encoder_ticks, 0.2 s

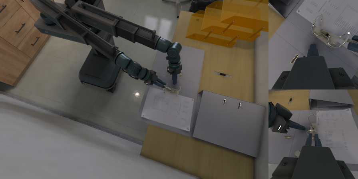R joints -69 203 217 29 -49 -28, 321 774 73, -10 75 -66, 99 0 -16, 10. L joints 78 103 110 16 -68 -39, 254 846 17, 33 31 -89, 68 -74 -1, 0. Torso joints 491. Camera 639 724 778, -31 -15 -94, -32 95 -5
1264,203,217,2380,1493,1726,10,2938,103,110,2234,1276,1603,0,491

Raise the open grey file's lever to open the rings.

1267,203,217,2415,1511,1707,22,2938,103,111,2232,1271,1604,0,490
